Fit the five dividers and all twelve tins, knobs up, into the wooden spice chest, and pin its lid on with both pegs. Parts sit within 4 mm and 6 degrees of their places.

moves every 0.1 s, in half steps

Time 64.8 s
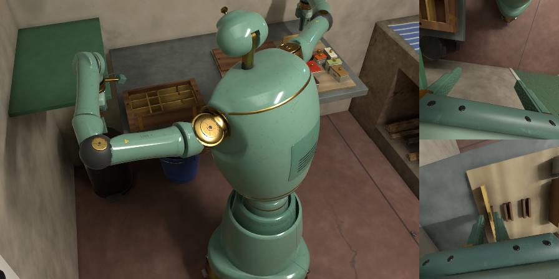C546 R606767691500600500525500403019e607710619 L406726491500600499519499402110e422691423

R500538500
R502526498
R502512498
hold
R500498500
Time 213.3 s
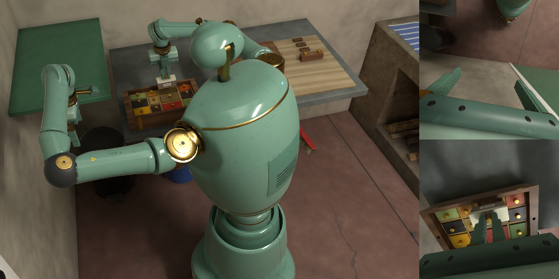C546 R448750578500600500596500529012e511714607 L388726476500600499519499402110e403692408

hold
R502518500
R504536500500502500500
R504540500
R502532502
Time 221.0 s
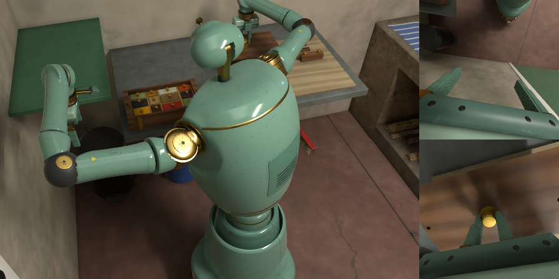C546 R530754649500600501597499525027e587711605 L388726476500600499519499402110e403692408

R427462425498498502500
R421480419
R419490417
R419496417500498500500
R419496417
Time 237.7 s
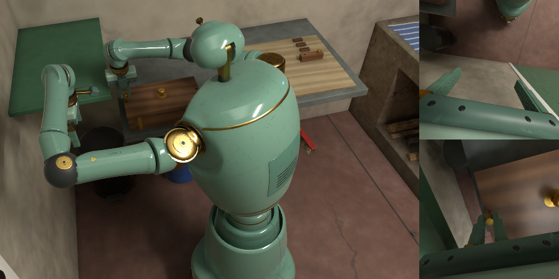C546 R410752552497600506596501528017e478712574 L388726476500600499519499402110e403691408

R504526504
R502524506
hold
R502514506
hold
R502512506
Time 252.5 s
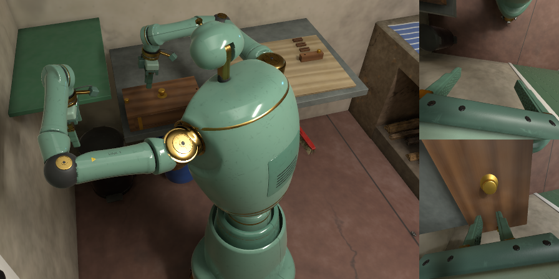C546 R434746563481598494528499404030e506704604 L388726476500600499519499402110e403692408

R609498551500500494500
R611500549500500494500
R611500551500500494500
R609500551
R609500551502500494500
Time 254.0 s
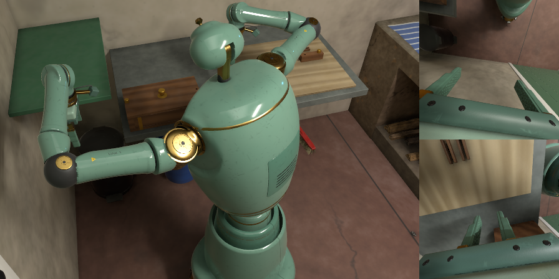C546 R517746603489599497527500404033e594709600 L388726476500600499519499402110e403692408

R609500551502500496500
R609500549502502494500
R611500551e556514437
R611500551
R609502551502500496500
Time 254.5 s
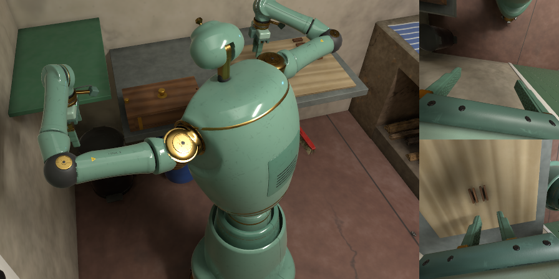C546 R545746616491600497526499404033e610712583 L388726476500600499519499402110e403692408

R609502551502500494500
R611500551502500494500e520512465
R611500551502500494500e516506471
R609500551e511498479
R611500551502502494500e509498483
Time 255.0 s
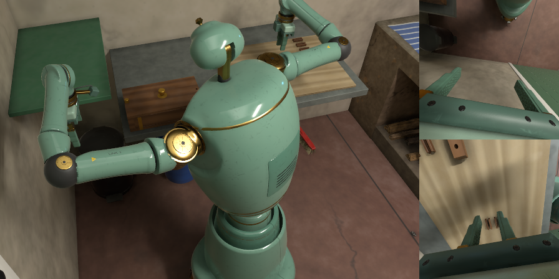C546 R573746630495600498526500404033e616713574 L388726476500600499519499402110e403692408

R611500551e504498492
R611500551502502494500e500496500
R611500551e496502508
R611504549502500494500e489512521
R607514549
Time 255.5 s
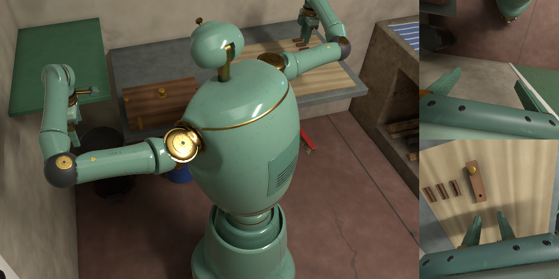C546 R601747643497600499525500403033e615714575 L388726476500600499519499402110e403692408

R603526549
R588544540502500496500
R564556528
R539552517
R517540509
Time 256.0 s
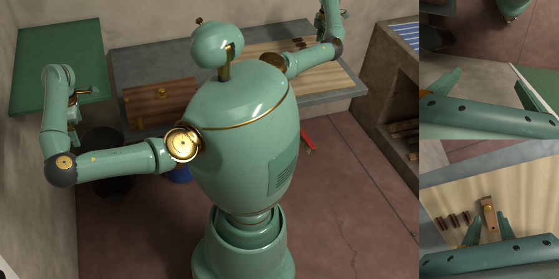C546 R620758652498600500525500403033e611718582 L388726476500600499519499402110e403692408

R506522502
R502508500500500498500
hold
hold
R500518500e500514498 Le500500498
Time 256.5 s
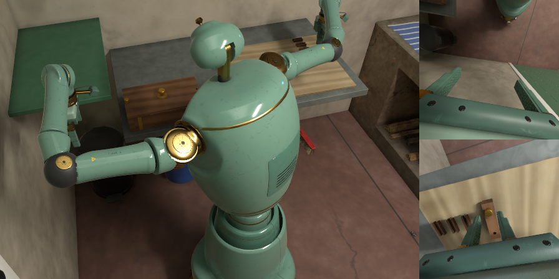C546 R620760652500600500526500403033e611719582 L388726476500600499519499402110e403692408

R500536500
R498540500
R500532500
R500518500
hold
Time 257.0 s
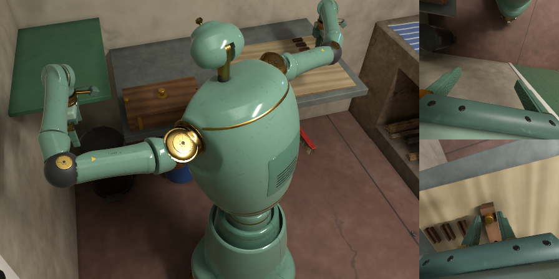C546 R620769653500600500526500403033e610723581 L388726476500600499519499402110e403692408

hold
R500498498500500500468
hold
hold
hold
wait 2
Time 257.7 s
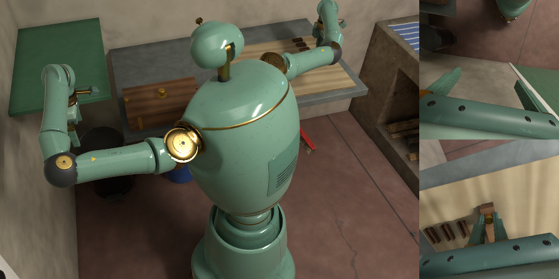C546 R620769652500600500526500403017e611723581 L388726476500600499519499402110e403692408

R502480500
R500456500
R496426498
R488406495e497468508
R463402486e504470498 Le502496500
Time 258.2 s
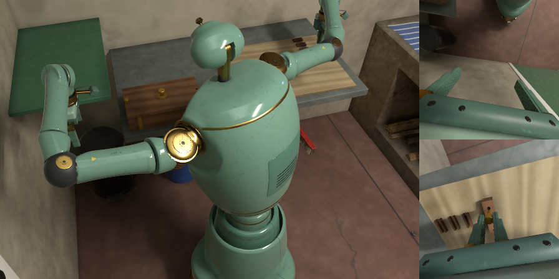C546 R619755652500600500525500403017e611718582 L388726476500600499519499402110e403691408

R437416476500500500500e513462483
R416442467e520456471
R400464462e518462471
R395482455e513476477
R393494455e507486488
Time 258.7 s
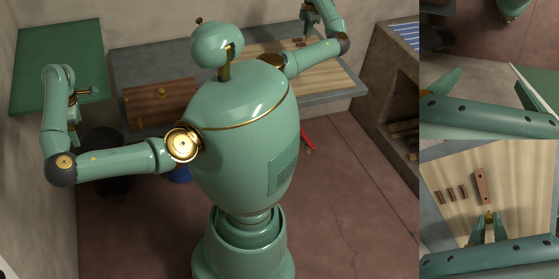C546 R598742644501600501525501403017e615709576 L388726476500600499519499402110e404691408

R391498455e502486496
R393500453498498502500e498482502
R393500451e496486506
R393500451e489488517
R393500449e487486521
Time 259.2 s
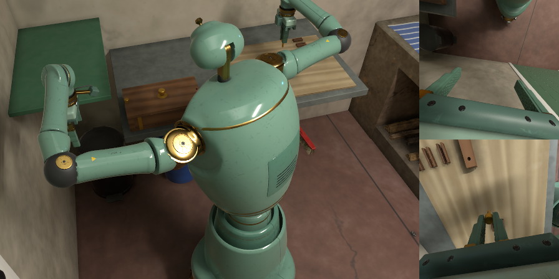C546 R570742632500600501526501403017e614706577 L388726476500600499519499402110e404691408

R397500447e482486527
R395500445e476492537
R395500443500498500500e469496544
R398500441e463498550
R400500440e450500557
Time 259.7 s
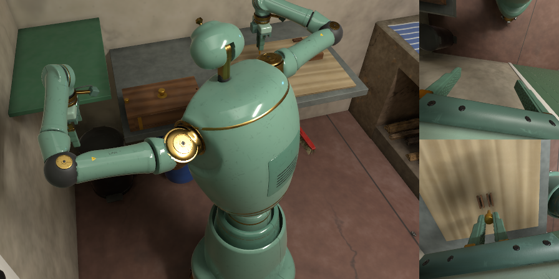C546 R544742618501600501527501404017e607704587 L388726476500600499519499402110e404691408

R400500440e444510563
R400500438
R400500438
R404500436
R404500432e392528565
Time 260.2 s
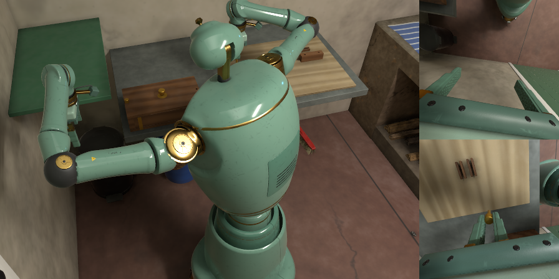C546 R518742602501600501527501404017e587709605 L388726476500600499519499402110e404691408

R404498432498498502500e382514555
R404498430e383498545
R406500428e380486532
R408502428
R408506430
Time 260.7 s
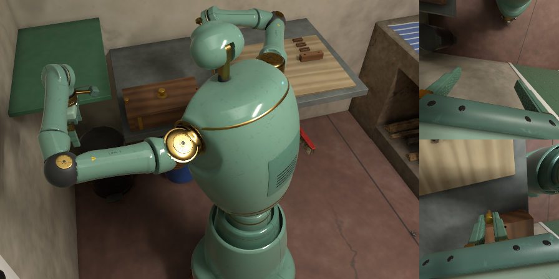C546 R494742584501600501528500404017e555708615 L388726476500600499519499402110e404691408

R416516437
R429524445
R456530465
R479528483
R494518496
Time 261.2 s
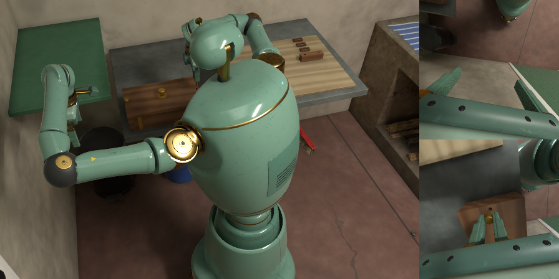C546 R479748572501600500528500404017e535711615 L388726476500600499519499402110e404691408

hold
hold
hold
R500506498
R502514496500498500500e498518500
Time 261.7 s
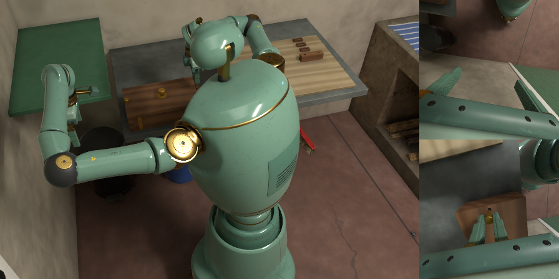C546 R479750572500600500528500404017e535712615 L388726476500600499519499402110e404691408

R502516496
R500514500
R502512498
R502512498
R502514498
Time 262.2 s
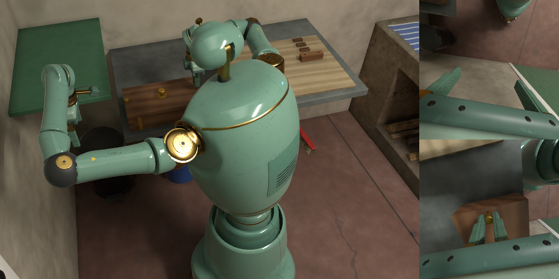C546 R479754572500600500529500404017e535716615 L388726476500600499519499402110e404691408

R502514498
R502508498
hold
hold
R500508498
R500516498
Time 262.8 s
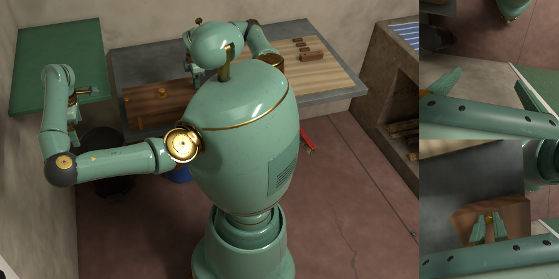C546 R479756572500600500529500404017e535718615 L388726476500600499519499402110e404691408

R502518500
R502516500
hold
R500504498500500500515
R500502498500500500512
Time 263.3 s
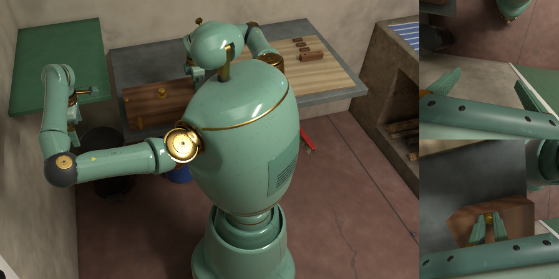C546 R479759572500600500529500404027e536720614 L388726476500600499519499402110e404691408

hold
hold
R502496500
R502482500
R500464500
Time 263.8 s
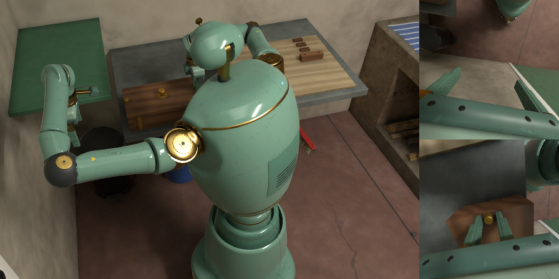C546 R479758572500600500529500404029e536719615 L388726476500600499519499402110e404691408

R500436500
R500418498e492440501
R500414498e494438500
R500422500e496436496
R502442500e502444496
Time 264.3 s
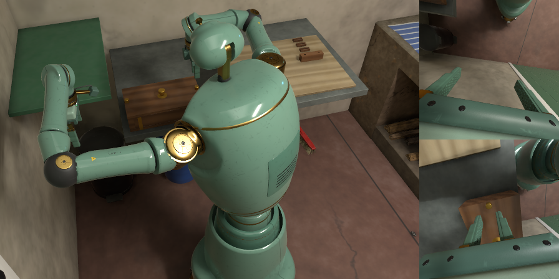C546 R479739572500600500529500404029e534704615 L388726476500600499519499402110e404691408

R502462498e504458496
R502482498e502480498
R500492500
hold
hold
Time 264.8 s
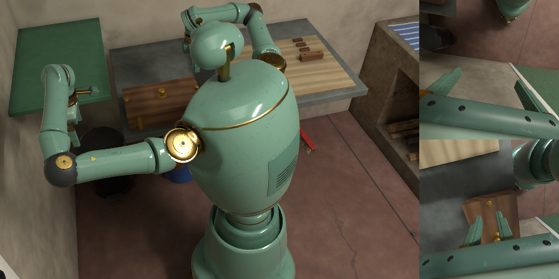C546 R479734572500600500529500404029e535699614 L388726476500600499519499402110e404691408

hold
hold
hold
hold
hold
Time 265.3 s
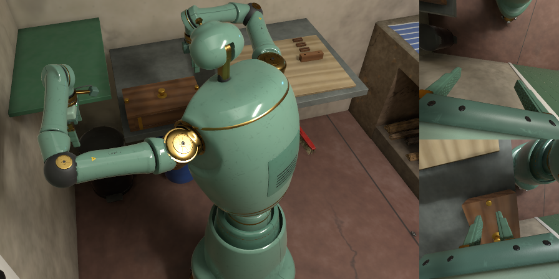C546 R479734572500600500529500404029e535699614 L388726476500600499519499402110e404691408

done
